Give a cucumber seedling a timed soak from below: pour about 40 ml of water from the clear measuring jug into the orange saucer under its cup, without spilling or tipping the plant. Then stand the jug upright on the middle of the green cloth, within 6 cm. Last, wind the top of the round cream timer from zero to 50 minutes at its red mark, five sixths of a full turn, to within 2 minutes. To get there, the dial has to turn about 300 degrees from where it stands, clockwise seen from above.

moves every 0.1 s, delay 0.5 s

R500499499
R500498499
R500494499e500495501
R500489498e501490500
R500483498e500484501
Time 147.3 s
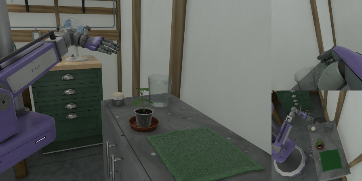C518 R471528515580554525547468417093t515490622i521603619m504605623r487605619l472601598e410520500

R500478499e500479501
R500473499e501475502
R500471499e501473501
R501475498e501476501
R501476499e501477501
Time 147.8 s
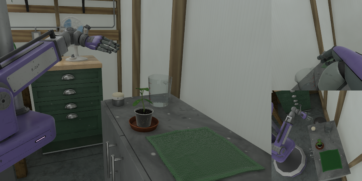C518 R471525515580554524547468417093t515490622i521603619m504605623r487605619l472601598e409517500

R500476499e500477501
R500475499e500476501
R500476498e500477501
R500476498e501477501
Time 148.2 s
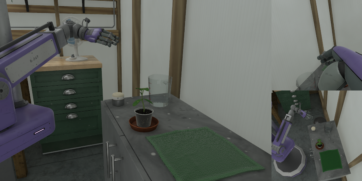C518 R471516515580554524547468417093t515490622i521603619m504605623r487605619l472601598e410507501

R500473499e500474501
R500474499e500475501
R500478499e501478501
R500478498e501479501
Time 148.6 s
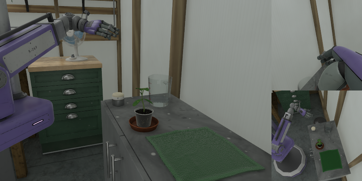C518 R471507515580554524547468417093t515490622i521603619m504605623r487605619l472601598e410498500

R500474499e501475501
R501473499e501474501
R501476499e500477502
R500477498e501478501
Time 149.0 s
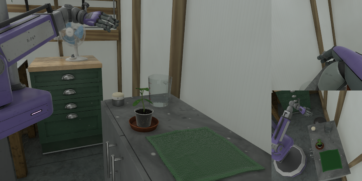C518 R471498515580554524547468417093t515490622i521603619m504605623r487605619l472601598e409489501

R500476498e500476500
R500474498e500475501
R500473499e501474501
R500475499e500476502
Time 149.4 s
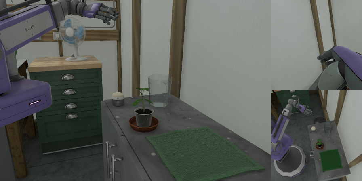C518 R471488515580554524547468417093t515490622i521603619m504605623r487605619l472601598e410480501

R500478499e500478501
R501483498e501483500
R501487498e501487500
hold
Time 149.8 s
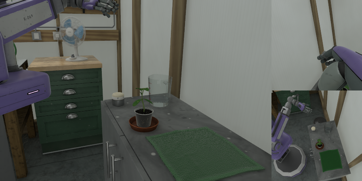C518 R471479515580554525547468417093t515490622i521603619m504605623r487605619l472601598e410470500

hold
hold
hold
hold
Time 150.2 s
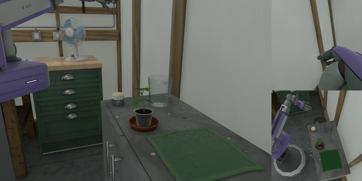C518 R471472515580554525547468417093t515490622i521603619m504605623r487605619l472601598e410464500

R509508494496498503500
R519519488491495506500
R531532482486492509500
R538539478483490510500
R542543476482489512500
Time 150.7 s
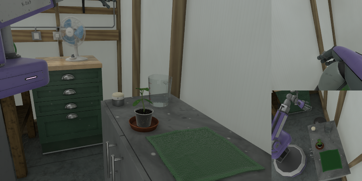C518 R471471515580554525547468417093t515490622i521603619m504605623r487605619l472601598e410463500

R543545476481489512500
R543546476481489512500
R543547476481488512500
R542546475482487511500
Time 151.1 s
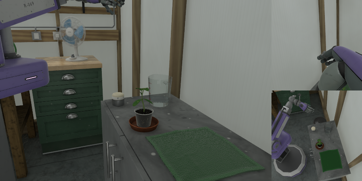C518 R481482510572565522557461427093t515490622i521603619m504605623r487605619l472601598e418469494

R542546474482486510500
R541547474483485509500
R540548474484484508500
R539549474485482506500
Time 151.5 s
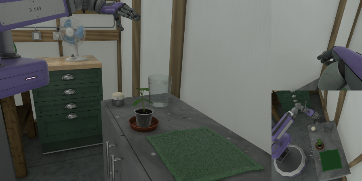C518 R496500501558580514573456447093t515490622i521603619m504605623r487605619l472602598e432478484

R537550474487481504500
R534551475490480501500
R530550478493481499500
R523542483496483497500
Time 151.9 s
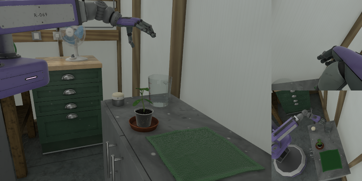C518 R511519491546589504586457473093t515490622i521603619m504605623r487605619l472602598e446488474

R516532488499487496500
R508518493
R503507497
hold
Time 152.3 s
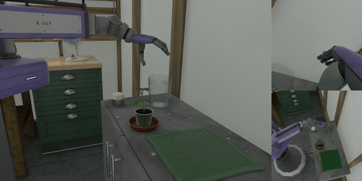C518 R524538482542591502591458501093t515490622i521603619m504605623r487605619l472602598e458503462

hold
hold
hold
hold
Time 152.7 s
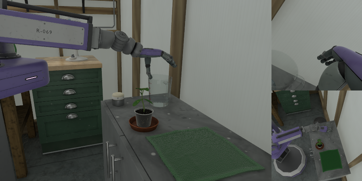C518 R529547479545589506588455512093t515490622i521603619m504605623r487605619l472602598e461511455

R500498499
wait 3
R505497497500501498500
R511494496500502496500
R520492496501504493500
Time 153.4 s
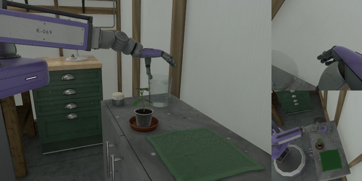C518 R529546480545589506588455512093t515490622i521603619m504605623r487605619l472602598e461511455

R525492497501505492500
R528494498501506491500
R529496500501506491500
R529498502501506491500
R529500504500506491500
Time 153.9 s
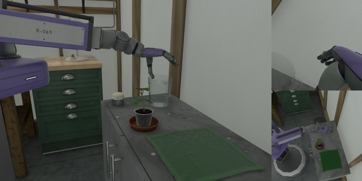C518 R533545479549587505587451510093t515490622i521603619m504605623r487605619l472602598e464511456

R528503506500506492500
R526507508500505493500
R522515507
R516521506
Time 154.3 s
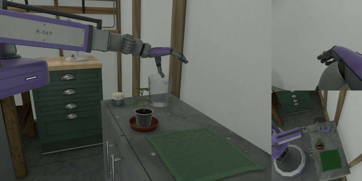C518 R544543478558581502581442503093t515490622i521603619m504605623r487605619l472602598e471514459

R506525502
R497526500
R486520495500501500500
R478512491
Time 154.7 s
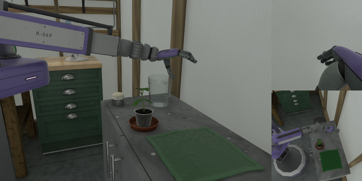C518 R554546481565576498576435498093t515490622i521603619m504605623r487605619l472602598e480521465

R473504488500502500500
R471501488500503500500
R470500490500503500500
R469499492500503500500
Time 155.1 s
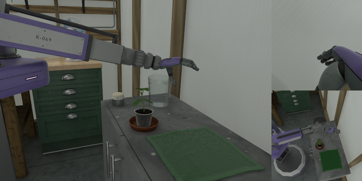C518 R555555482565576498576435497093t515490622i521603619m504605623r487605619l472602598e480529466

R469499495500503500500
R469499498500504500500
R469499502500504500500
R469499504500504500500
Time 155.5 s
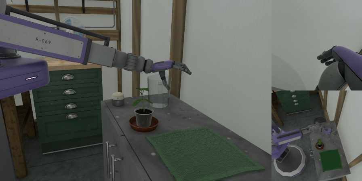C518 R544557477566575496575434495093t515491622i521603619m504605623r487605619l472602598e470530463

R470500508500504501500
R471500511500504501500
R473500514500503500500t501499500
R475499515500503500500
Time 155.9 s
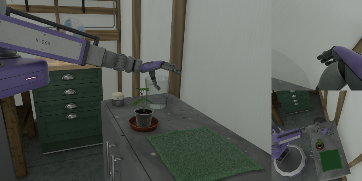C518 R533557477566575493575434492093t515491622i521603619m504605623r487605619l472602598e460529464

R480499514500503500500t502499500
R485499512
R492499507t503500500
hold
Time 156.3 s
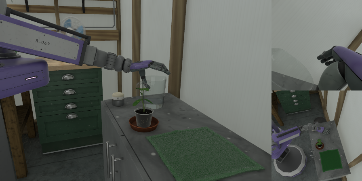C518 R522557481565575490574434488093t514490622i521603619m504605623r487605619l472602598e451529469

hold
hold
R495499497
R489498496500501500500
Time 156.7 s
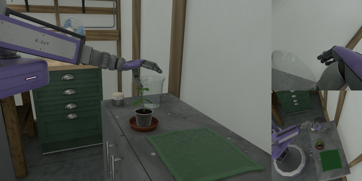C518 R516557485565575488574434486093t514490622i521603619m504605623r487605619l472602598e446529474

R483498501500503500500t500501500
R482498510500506500500t499501500
R484499519500509500500
R488499525500511500500
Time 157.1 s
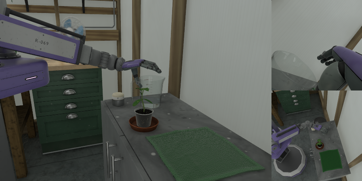C518 R515557485565575488574434486093t516489622i521603619m504605623r487605619l472602598e445529474

R492500527500511500500
R495500528500512501500
R499499528500512501500
R502499530501512500500
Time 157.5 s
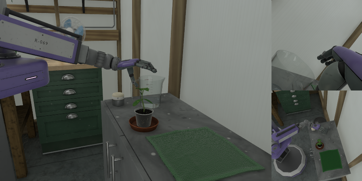C518 R509556488564575484573434482093t515490622i521603619m504605623r487605619l472602598e441529479

R506499528500512500500
R509500527500512500500
R512499523500511500500
R511499519500510500500t501499500
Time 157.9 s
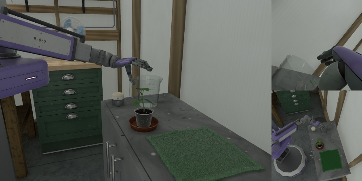C518 R507556499560576474570434471093t515490622i521603619m504605623r487605619l472602598e442529496

R500494513500507500500
R487488510499504500500
R476482507496499502500
R473480506490495505500t500501500
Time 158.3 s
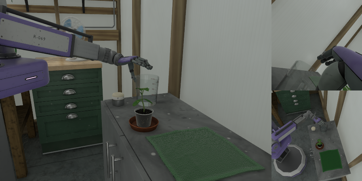C518 R510556509556575465564434460093t515490622i521603619m504605623r487605619l472602598e449530513

R475487504482488509500
R478496505474482511500
R483503508470479512500
R488505513468478511500
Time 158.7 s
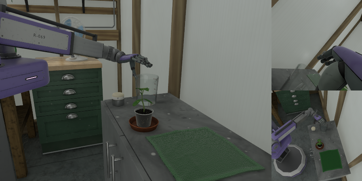C518 R507553514553575461562434458093t515489622i521603619m504605623r487605619l472602598e448527520

R493505516468478510500
R496505519468478510500
R497506519468479510500
R498507519468479509500
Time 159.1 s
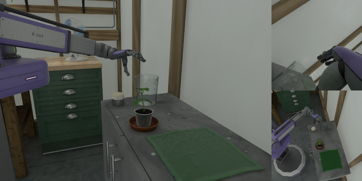C518 R498550516552569450576436491093t515490622i521603619m504605623r487605619l472602598e438526518

R498508518467479509500
R498510517467479509500
R498511515468480509500
R498511514469481509500
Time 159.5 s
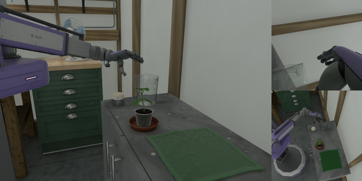C518 R496551523560553439580453537093t515490622i521603619m504605623r487605619l472602598e433529517

R499509511474484508500
R499507508481488506500
R500504503489493503500
hold
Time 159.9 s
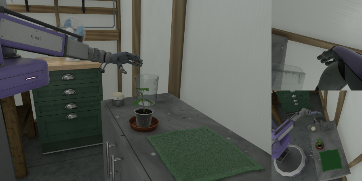C518 R496555529571534438569486571093t515490622i521603619m504605623r487605619l472602598e432531517

R500499499
hold
R500499499
Rt504503501i500502499
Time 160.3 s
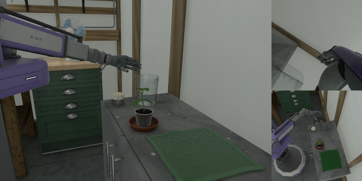C518 R496557533579523443556513582093t515490622i521603619m504605623r487605619l472602598e432532517

Rt531521502i501512494m500508498r500503499
Rt555550491i503526485m500517495r499511495l498504497
Rt552576471i505531477m500534483r497526484l495507495
Rt518585456i504520483m500532481r496527480l491513489
Rt489565462i502509491m501520486r496522480l491513487
Rt479536479i501503496m501510491r498512487
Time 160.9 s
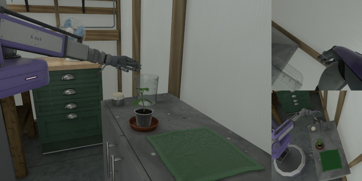C518 R496557533579522443555514582093t519492623i521605618m504605623r487606619l472602598e432532516

Rt489511494i500499500m500504496r499505495
Rt496502500i499488509m500495504r500499501l500501499
Rt502498502i498470515m500475514r501485512l501494506
Rt501497503i498462512m500458516r502465518l503480513
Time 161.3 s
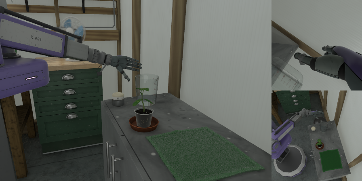C518 R496557533579523443555514582044t578579588i526636597m504641606r484633602l465612590e432532517

Rt504496502i498467505m500461509r503455513l505469512
Ri499480500m500471501r502466505l505467506
Rt501499500
Rt501499501r501492498
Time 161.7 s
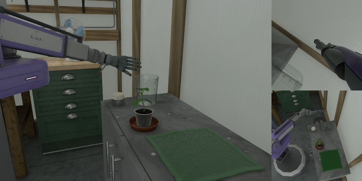C518 R496557533579523443555513582021t561600576i526630602m504643604r483639596l461618584e432532516

Rt500499501l500496499
R502501497r500497499
R506504493500501500500r500499500
R511509489
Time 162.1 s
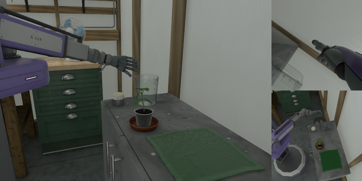C518 R496557533579523443555513582000t565597579i523591610m505596617r486593612l466583597e432532516

R515514485
R517519483500501500500
R517521483
R517523484
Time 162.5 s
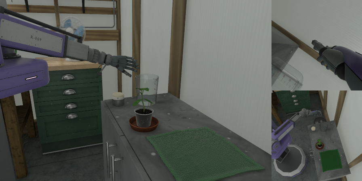C518 R496558533579523443555514582000t564596580i523589610m505593616r486587610l467576596e432532516

R515524485
R514523485
R513522483
R511518484
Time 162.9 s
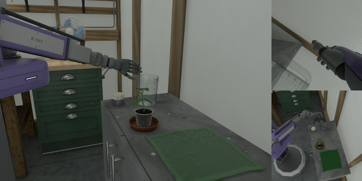C518 R502564528578522442557514581000t564596580i523589610m505593616r486587611l467576596e437538512

R509514485
R505508490
R502503494
hold
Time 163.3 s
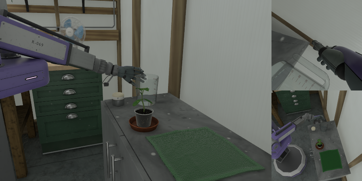C518 R507573522578522442557514581000t564596580i523589610m505593616r486587611l467576596e442546508

hold
hold
Ri499489498m500488498r501489498l502491499
Ri499484497m500483497r501484497l502487498
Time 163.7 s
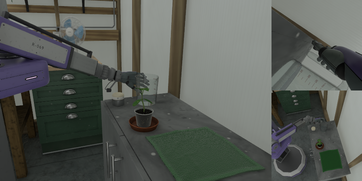C518 R510578518578522442557514581000t564596580i523589610m505593616r486587611l467576596e444549504

Ri499485497m500483496r501484496l502487497
Ri499486495m500484495r501485495l502488495
Ri500487494m500485493r501486493l502489494
Ri500487493m500486492r501487492l501490494
Ri500488492m500487491r500488491l501490493
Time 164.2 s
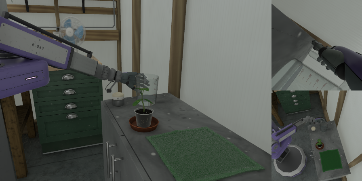C518 R510578517578522442557514581000t564596580i523583609m505586615r487581610l468571596e444549504

Ri499489491m500488490r500488490l501490492
Ri499488490m501487489r500487489l501490491
Ri500488489m501487487r501487487l501490490
Ri500488487m500487486r500488486l501491489
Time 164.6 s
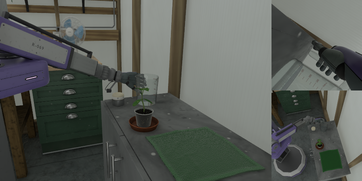C518 R510578517578522442557514581000t564596580i522564603m505565608r488561603l471555589e444549504

Ri500501500m499500500r500501500l500501500
R500499499t498500500i500500499m499500500r500501500l500501500
Rt498501500i500500499m500500499r500501500l500501500
Rt496502499i500500499m501500499r500500499l499500500
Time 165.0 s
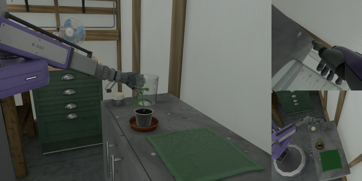C518 R510578517578522442557514581000t564596580i522548591m505548595r489544590l472542579e444549504

Rt495502499i500500499m501500499r500500499
Ri500499498m500499498r500499498l500500499
Rt496502499
Rt496502499i500499498m500499498
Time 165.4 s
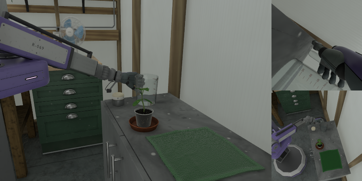C518 R510578517578522442557514581000t563596580i521544586m505543589r489540584l473539575e444549504

Ri500499498m500499498r500499498
Rm500499498
Ri500499498m500499498l500499499
Rm500499498r500499498
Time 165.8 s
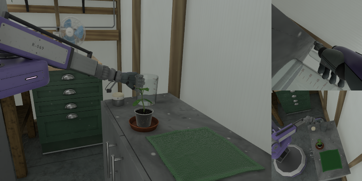C518 R510578517578522442557514581000t558598579i521542583m505541586r489539581l473539574e444549504

Ri500499498m500499498
Rm500499498
Ri500499498m500499498r500499498
Rm500499498l499500499
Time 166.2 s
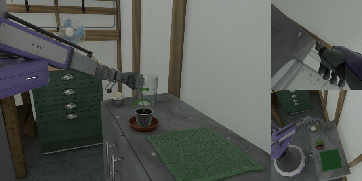C518 R510578517578522442557514581000t555600578i522541581m505540584r489538579l473539574e444549504

Ri500499498m500499498
Rm500499498r500500498
Ri500499498m500499498l500500499
Rm500499498
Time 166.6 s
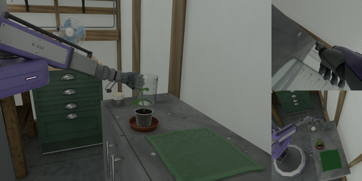C518 R510578517578522442557514581000t555600578i522540579m505539582r489537578l473538573e444549504

Ri500500498m500500498r500500498
Ri500500498m500500498
Rm500500498l499500499
Rm500500498
